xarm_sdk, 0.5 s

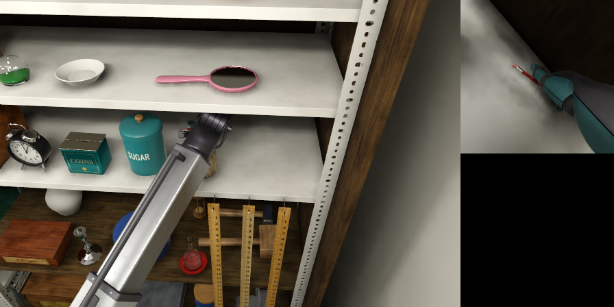R 366 -740 452, 13 -15 -98, 85 -49 18, 9, tips 64 96 80, 23 114 113, 4 125 116, -15 127 107, -30 76 103. Camera -321 -241 1129, 57 -49 -66, -65 -76 0
arm.set_servo_cartesian([365.8, -740.2, 451.6, 169.4, 3.5, 59.1])
arm.set_gripper_position(82)
arm.move_thumb(64.5, 95.8, 80.0)
arm.move_index(22.8, 114.3, 112.8)
arm.move_middle(4.1, 125.2, 116.1)
arm.move_ring(-14.9, 127.0, 107.5)
arm.move_little(-30.3, 75.6, 103.4)

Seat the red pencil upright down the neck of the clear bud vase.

arm.set_servo_cartesian([311.0, -740.4, 453.8, 171.5, 4.1, 56.4])
arm.set_gripper_position(73)
arm.move_thumb(64.4, 95.9, 79.6)
arm.move_index(22.8, 114.7, 113.5)
arm.move_middle(4.1, 124.8, 116.3)
arm.move_ring(-14.8, 127.1, 107.2)
arm.move_little(-30.3, 75.7, 103.3)
